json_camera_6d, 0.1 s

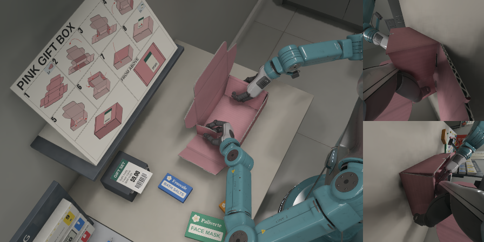R 216 -119 1574, -48 -5 88, -52 82 -24, 46, tips 16 24 123, 21 89 125, 4 81 125. L 88 40 1505, -72 -4 69, -47 77 -44, 0, tips 17 -39 122, 22 -51 124, 4 -51 123. Base. Camera 1377, -7 -48 -88
{"right": {"position": [0.216, -0.119, 1.574], "rotation": [0.704, 0.573, 0.420, -0.523, 0.818, -0.239], "gripper": 0.046, "thumb": [0.016, 0.024, 0.123], "index": [0.021, 0.089, 0.125], "middle": [0.004, 0.081, 0.125]}, "left": {"position": [0.088, 0.040, 1.505], "rotation": [0.507, 0.642, 0.575, -0.467, 0.765, -0.443], "gripper": 0.000, "thumb": [0.017, -0.039, 0.122], "index": [0.022, -0.051, 0.124], "middle": [0.004, -0.051, 0.123]}, "base": [0.000, 0.000, 0.000]}

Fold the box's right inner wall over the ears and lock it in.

{"right": {"position": [0.217, -0.122, 1.577], "rotation": [0.681, 0.597, 0.424, -0.531, 0.801, -0.276], "gripper": 0.041, "thumb": [0.016, 0.025, 0.124], "index": [0.021, 0.085, 0.126], "middle": [0.004, 0.078, 0.125]}, "left": {"position": [0.087, 0.045, 1.511], "rotation": [0.488, 0.642, 0.592, -0.465, 0.765, -0.446], "gripper": 0.000, "thumb": [0.019, -0.064, 0.109], "index": [0.019, -0.035, 0.115], "middle": [0.004, -0.046, 0.120]}, "base": [0.000, 0.000, 0.000]}
